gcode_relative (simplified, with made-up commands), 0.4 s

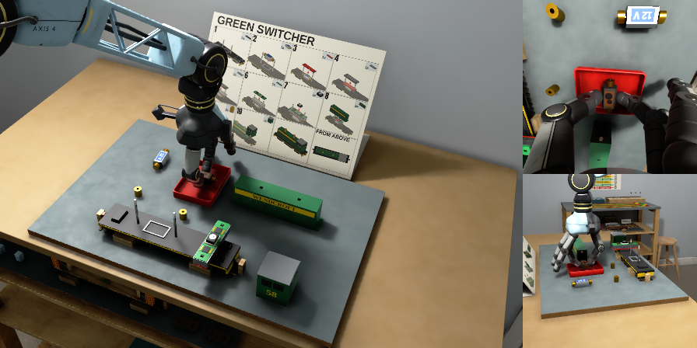R 664 -548 54, 0 0 -100, 94 -33 0, 19, tips 0 -23 176, 30 101 174, 0 19 178, -30 100 175. Camera -246 -617 857, 75 -5 -66, -2 -100 5

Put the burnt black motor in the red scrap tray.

G91 G1 X-0.1 Y0.2 Z-9.3 A0.0 B0.0 C0.0 S4.5
